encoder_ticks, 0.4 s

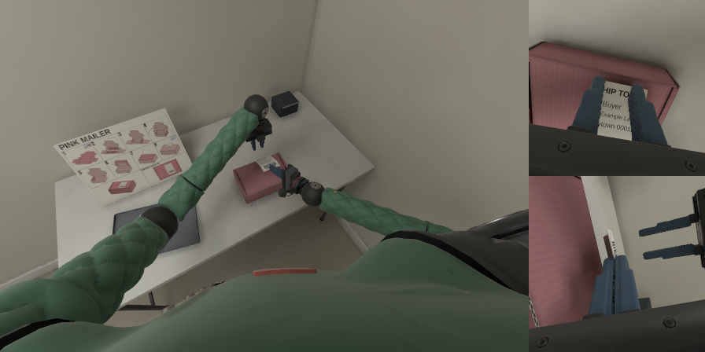R joints -3 46 -41 117 -40 -16 -11, 604 -167 140, 83 52 -23, 23 5 97, 0. L joints 35 4 -50 87 29 -107 64, 721 -130 159, 0 0 -100, 20 -98 0, 26. Torso joints 916. Base. Camera 129 -21 880, 51 -12 -85, -23 -97 0
2016,2576,1585,3377,1588,1867,1924,0,2448,2088,1483,3041,2382,833,2775,26,916,0,0,2048

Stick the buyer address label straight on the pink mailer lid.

2016,2568,1579,3380,1592,1860,1914,0,2448,2088,1483,3042,2381,833,2775,26,915,0,0,2048
